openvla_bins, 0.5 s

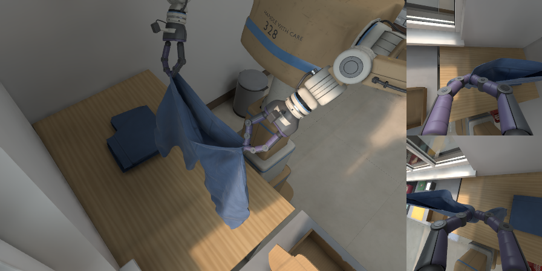R -100 -195 895, -12 96 23, -70 -25 67, 0, tips 0 -9 143, 0 6 142. L 114 20 747, -66 56 51, -52 -82 23, 0, tips 0 1 141, 0 -9 148. Base. Camera 1157, 4 -60 -80

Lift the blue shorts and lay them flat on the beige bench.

132 122 115 128 130 124 0 128 128 128 128 128 128 125 134 146 148 119 128 0 128 128 128 128 128 128 128 128 128
